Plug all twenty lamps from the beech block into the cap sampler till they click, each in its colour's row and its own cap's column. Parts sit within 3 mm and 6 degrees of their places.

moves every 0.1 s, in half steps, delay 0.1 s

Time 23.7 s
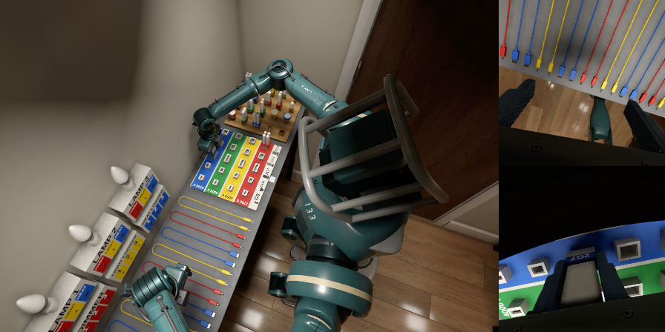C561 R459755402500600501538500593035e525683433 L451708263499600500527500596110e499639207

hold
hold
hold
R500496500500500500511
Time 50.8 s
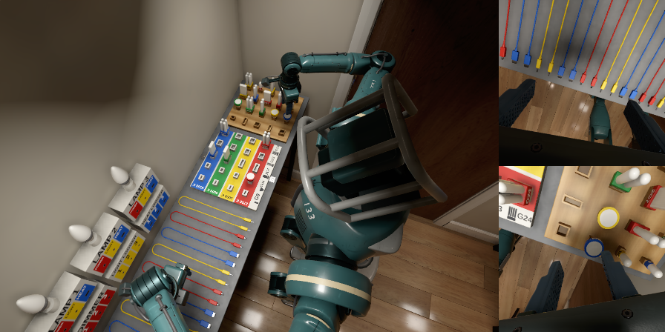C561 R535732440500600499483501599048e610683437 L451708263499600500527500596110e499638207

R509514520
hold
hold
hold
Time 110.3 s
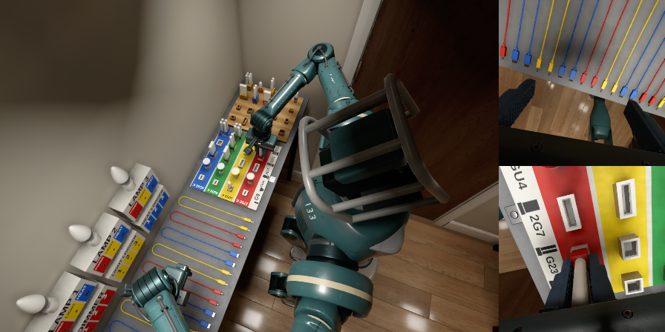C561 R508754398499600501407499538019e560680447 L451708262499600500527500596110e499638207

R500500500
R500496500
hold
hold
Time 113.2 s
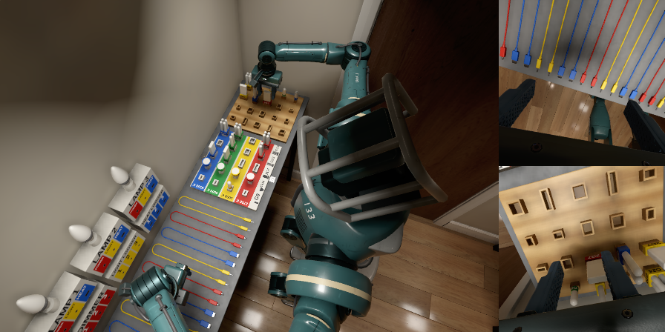C561 R515733457501600500408501539048e588678446 L451708263499600500527500596110e499638207

R506502545
R503500524
R501500509
hold
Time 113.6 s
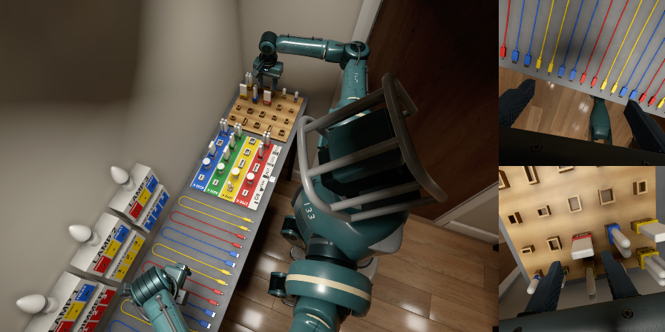C561 R516733468500600500408500538048e588678446 L451708263499600500527500596110e499638207

hold
R499536498
R499574498503500501500
R500590500
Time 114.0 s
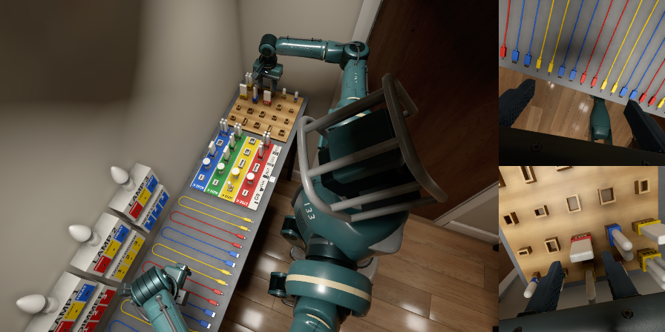C561 R516741468500600501408500538048e587679446 L451708263499600500527500596110e499638207

R500586500
R499564498
R499542498
R500518500
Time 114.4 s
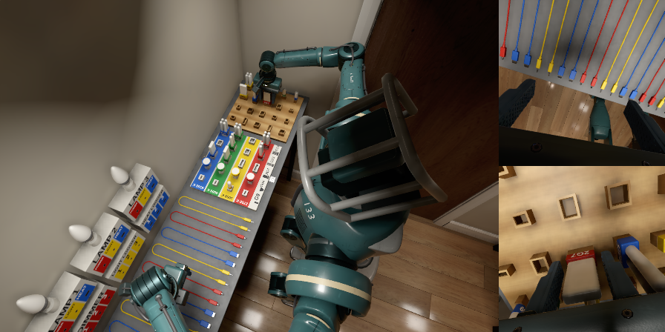C561 R516755468500600501408500538048e585680446 L451708263499600500527500596110e499638207

hold
R500500500
hold
R500500500500500500460
R500500500500500500460
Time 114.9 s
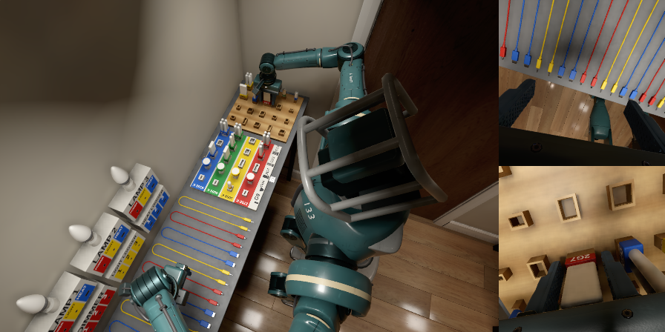C561 R516756468500600501408500538045e585680446 L451708263499600500527500596110e499638207

R500500500500500500460
R500500500500500500464
R500494500
R500470500
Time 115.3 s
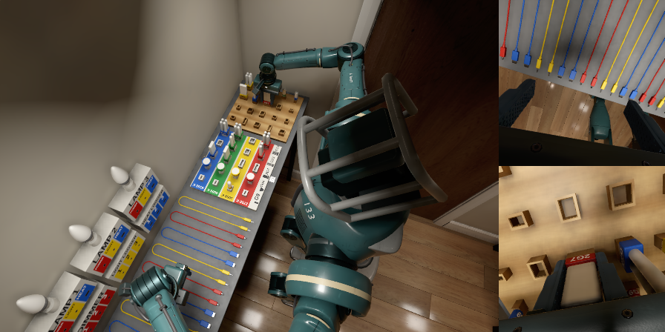C561 R516756468500600501408500538035e585680446 L451708263499600500527500596110e499638207

R500442496500502500500
R497422479500512500500
R494414462500522500500
R491426445499528498500
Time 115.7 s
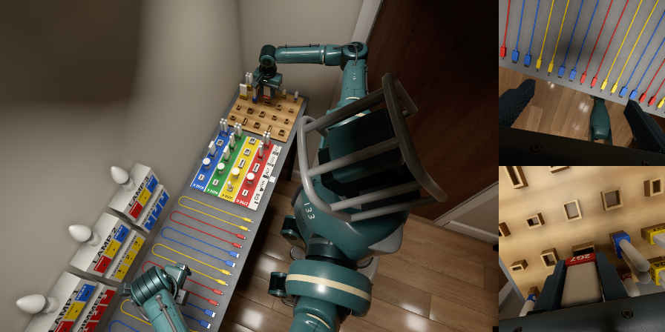C561 R516743465500600501410499544035e588679446 L451708263499600500527500596110e499638207

R490446436499534498500
R488464433499538498500
R489474430500538500500
R489484430498536501500
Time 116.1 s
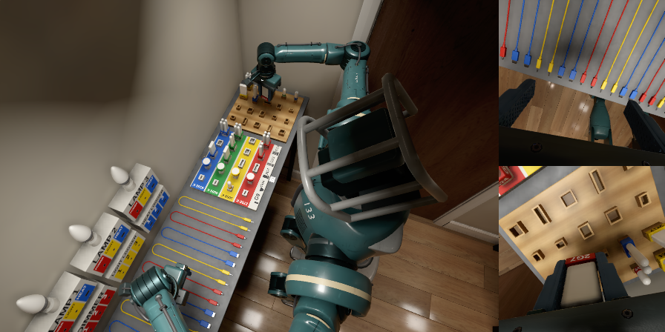C561 R513732451501600501424500565035e588678446 L451708263499600500527500596110e499638207

R487488431498536501500
R487488431497538499500
R487488431499538498500
R488488433500538500500
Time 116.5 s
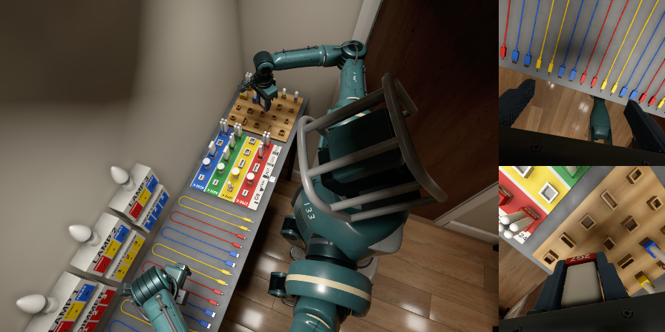C561 R511729436501600501444500583035e585678446 L451708263499600500527500596110e499638207

R490488432500538500500
R490488432498538501500
R487488431498538501500e463488503 Le500500500
R487488431500538500500
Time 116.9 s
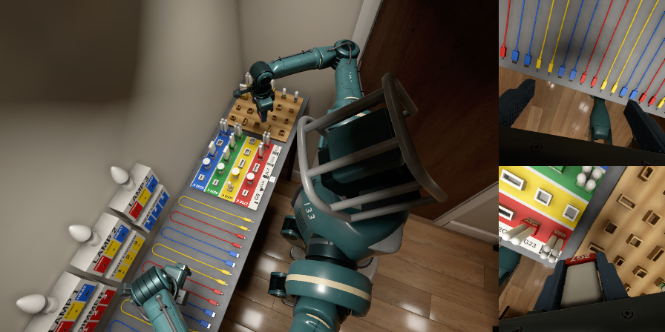C561 R508726420501600500473500596035e577677447 L451708263499600500527500596110e499638207

R488488433500538500500
R489490430497538499500
R489490430497538499500
R490492432500538500500
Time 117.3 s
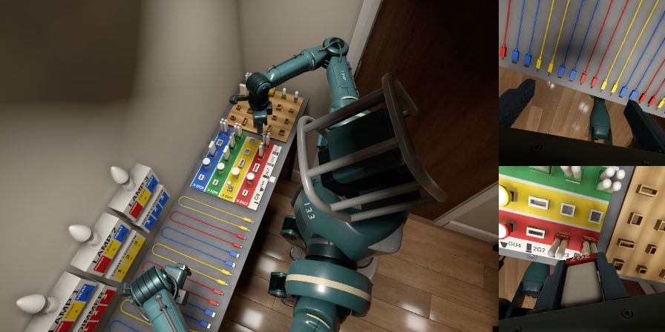C561 R506723405501600500500500600035e566675447 L451708263499600500527500596110e499638207

R488498433500536500500
R487510431498538501500
R488526433498536501500
R490554443500532500500e444508487
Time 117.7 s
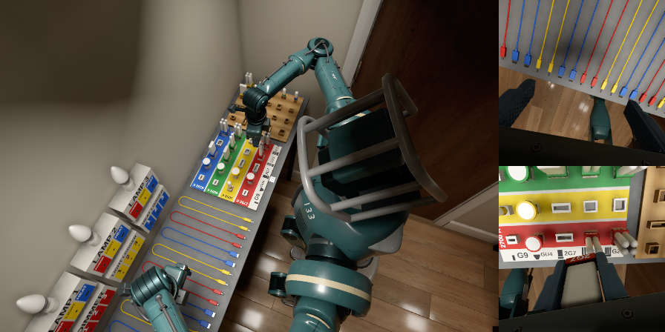C561 R503725392501600500524500597035e556674446 L451708263499600500527500596110e499638207

R492580456500524500500e453518488
R496590474498514501500
R499586491
R500568500
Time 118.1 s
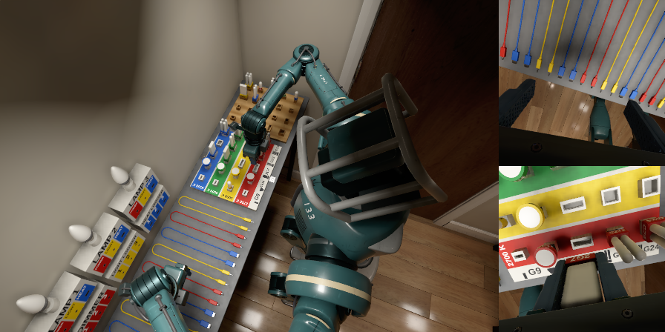C561 R502743384501600500538500593035e546680444 L451708263499600500527500596110e499638207

R500550500
R500526500
hold
hold
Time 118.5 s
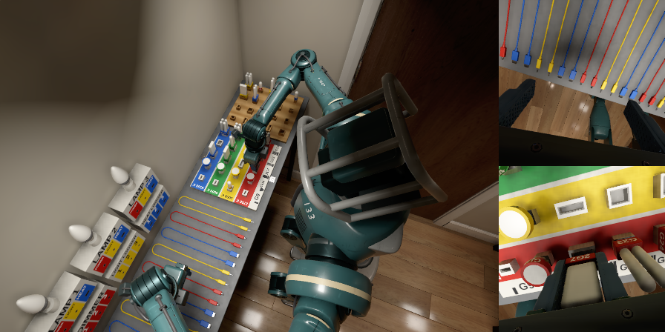C561 R502750384500600500538500593035e546683443 L451708263499600500527500596110e499638207

R500500500
hold
R500504500
R500510500
R500516500
R500518500502500499500
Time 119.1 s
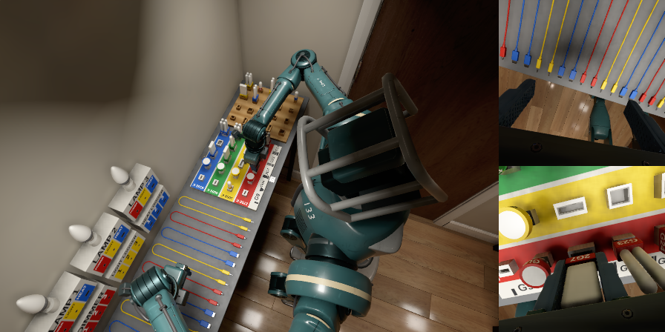C561 R502752384501600500538500593035e546684443 L451708263499600500527500596110e499638207

R498516501
R500516500
R500524500
R500530500
